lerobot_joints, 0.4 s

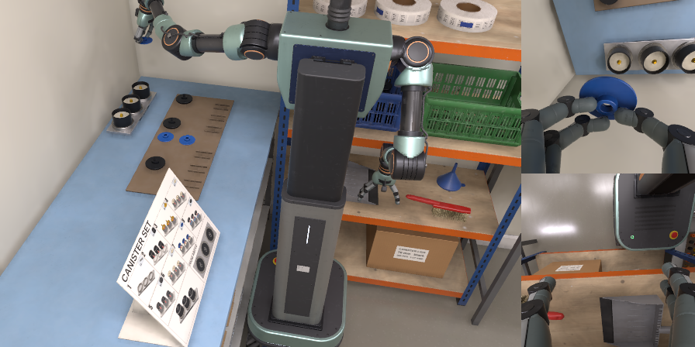R joints -42 5 105 4 -63 -89, 149 -259 735, 1 0 -100, 0 100 0, 126, tips 0 -75 146, 12 74 147, -12 74 147. L joints 38 63 54 37 -89 -41, 466 783 1148, 15 30 -94, -98 14 -12, 11, tips 0 16 129, 12 -20 130, -12 -5 130. Torso joints 845. Base. Camera -1307 17 2070, 75 10 -66, 17 -99 3
{"right_j1.pos": -42.0, "right_j2.pos": 5.0, "right_j3.pos": 105.5, "right_j4.pos": 4.4, "right_j5.pos": -63.1, "right_j6.pos": -88.6, "right_grip.pos": 100, "right_thumb_x.pos": 0.0, "right_thumb_y.pos": -74.9, "right_thumb_z.pos": 145.6, "right_index_x.pos": 11.5, "right_index_y.pos": 73.6, "right_index_z.pos": 146.7, "right_middle_x.pos": -11.5, "right_middle_y.pos": 73.6, "right_middle_z.pos": 146.7, "left_j1.pos": 37.9, "left_j2.pos": 63.1, "left_j3.pos": 54.1, "left_j4.pos": 37.4, "left_j5.pos": -89.2, "left_j6.pos": -41.3, "left_grip.pos": 9, "left_thumb_x.pos": 0.0, "left_thumb_y.pos": 15.5, "left_thumb_z.pos": 129.5, "left_index_x.pos": 11.5, "left_index_y.pos": -20.1, "left_index_z.pos": 130.3, "left_middle_x.pos": -11.5, "left_middle_y.pos": -5.1, "left_middle_z.pos": 129.8, "t1.pos": 845.2, "forward.pos": 0.0, "left.pos": 0.0, "turn_left.pos": 0.0}

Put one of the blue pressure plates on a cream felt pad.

{"right_j1.pos": -42.0, "right_j2.pos": 5.0, "right_j3.pos": 105.5, "right_j4.pos": 4.4, "right_j5.pos": -63.1, "right_j6.pos": -88.6, "right_grip.pos": 100, "right_thumb_x.pos": 0.0, "right_thumb_y.pos": -74.9, "right_thumb_z.pos": 145.6, "right_index_x.pos": 11.5, "right_index_y.pos": 73.6, "right_index_z.pos": 146.8, "right_middle_x.pos": -11.5, "right_middle_y.pos": 73.6, "right_middle_z.pos": 146.8, "left_j1.pos": 60.3, "left_j2.pos": 59.0, "left_j3.pos": 31.0, "left_j4.pos": 22.3, "left_j5.pos": -83.0, "left_j6.pos": -61.3, "left_grip.pos": 6, "left_thumb_x.pos": 0.0, "left_thumb_y.pos": 13.6, "left_thumb_z.pos": 128.5, "left_index_x.pos": 11.5, "left_index_y.pos": -17.5, "left_index_z.pos": 130.2, "left_middle_x.pos": -11.5, "left_middle_y.pos": -4.9, "left_middle_z.pos": 129.9, "t1.pos": 845.2, "forward.pos": 0.1, "left.pos": -0.1, "turn_left.pos": 0.0}
